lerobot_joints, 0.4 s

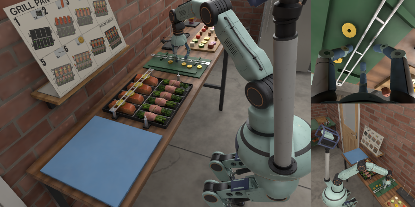R joints 43 36 69 8 67 51, 436 -406 28, 0 0 -100, -12 -99 0, 57, tips 0 -36 146, 32 18 146, -31 18 147. Torso joints 147. Base. Camera 48 810 692, 34 -71 -62, -93 -36 -10
{"j1.pos": 42.8, "j2.pos": 36.2, "j3.pos": 68.6, "j4.pos": 8.2, "j5.pos": 67.0, "j6.pos": 51.4, "grip.pos": 40, "thumb_x.pos": 0.0, "thumb_y.pos": -36.4, "thumb_z.pos": 146.3, "index_x.pos": 31.5, "index_y.pos": 18.5, "index_z.pos": 146.3, "middle_x.pos": -31.2, "middle_y.pos": 18.4, "middle_z.pos": 146.6, "t1.pos": 146.6, "forward.pos": 0.0, "left.pos": 0.0, "turn_left.pos": 0.0}

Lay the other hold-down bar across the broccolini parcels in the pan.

{"j1.pos": 42.8, "j2.pos": 36.2, "j3.pos": 68.6, "j4.pos": 8.2, "j5.pos": 67.0, "j6.pos": 51.4, "grip.pos": 27, "thumb_x.pos": 0.0, "thumb_y.pos": -26.9, "thumb_z.pos": 146.4, "index_x.pos": 22.7, "index_y.pos": 12.8, "index_z.pos": 148.9, "middle_x.pos": -21.4, "middle_y.pos": 12.8, "middle_z.pos": 149.2, "t1.pos": 146.6, "forward.pos": 0.1, "left.pos": 0.1, "turn_left.pos": 0.0}
